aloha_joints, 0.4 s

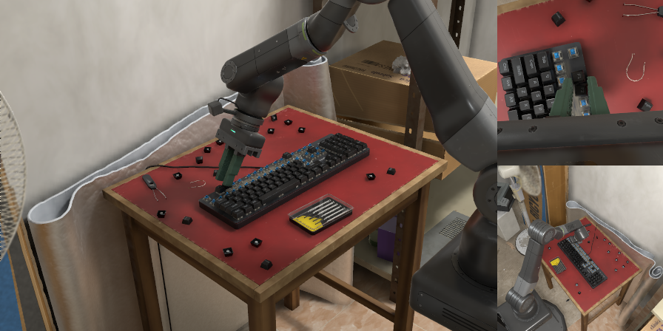R joints -15 44 77 34 51 95, 601 191 51, 9 48 -87, 98 -18 0, 19. Torso joints 323. Base. Camera -246 918 710, 63 -60 -49, -71 -71 -5
[-0.262, 0.765, 1.351, 0.600, 0.888, 1.659, 0.17, 0.323, 0.000, 0.000, 0.000]

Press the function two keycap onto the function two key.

[-0.263, 0.767, 1.362, 0.603, 0.863, 1.679, 0.17, 0.323, 0.000, 0.000, 0.000]
